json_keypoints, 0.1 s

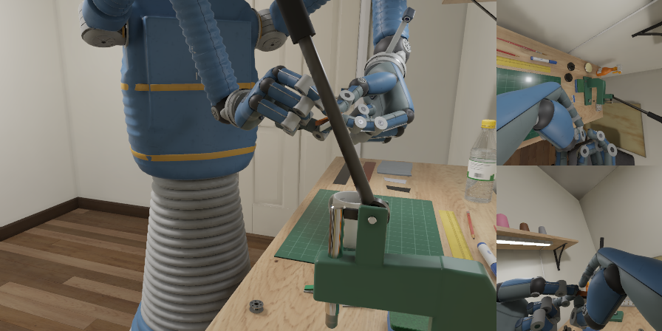R 789 43 252, 77 52 -37, 63 -52 57, 13, tips 29 47 176, 31 103 179, 11 70 114, -19 65 103. L 787 71 260, 13 -98 -12, -67 -18 72, 0, tips 27 -62 196, 30 -89 198, 11 -71 102, -18 -68 90. Camera 1374 -383 344, -89 39 -24, 40 91 0
{"right": {"points": [696.9, -19.1, 296.7, 779.0, 51.5, 242.4, 799.8, 34.1, 261.4], "thumb": [29.2, 47.1, 176.1], "index": [31.4, 102.5, 179.0], "middle": [10.9, 69.9, 114.1], "ring": [-18.9, 65.0, 103.0]}, "left": {"points": [771.1, 188.6, 275.4, 780.1, 68.8, 267.7, 793.5, 72.4, 253.2], "thumb": [26.9, -61.6, 196.4], "index": [30.2, -89.4, 197.9], "middle": [11.2, -71.2, 101.6], "ring": [-18.3, -68.2, 90.2]}}

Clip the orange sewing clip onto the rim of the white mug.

{"right": {"points": [696.8, -19.0, 296.7, 778.8, 51.7, 242.3, 799.8, 34.2, 261.4], "thumb": [29.3, 46.9, 176.2], "index": [31.5, 102.7, 178.9], "middle": [10.9, 69.9, 119.0], "ring": [-18.9, 64.9, 105.8]}, "left": {"points": [770.9, 188.6, 275.7, 780.0, 68.7, 268.0, 793.4, 72.3, 253.6], "thumb": [28.5, -77.9, 190.5], "index": [32.4, -74.8, 192.4], "middle": [11.1, -71.1, 101.4], "ring": [-18.3, -68.3, 90.1]}}
